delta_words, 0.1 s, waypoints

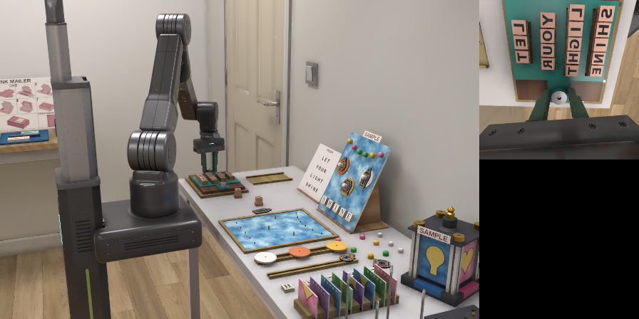R -118 610 1944, 0 100 -1, -89 0 -45, 31. Base. Camera 653, 0 28 96, 100 1 0

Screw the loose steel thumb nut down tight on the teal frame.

R ccw 42 B500500500
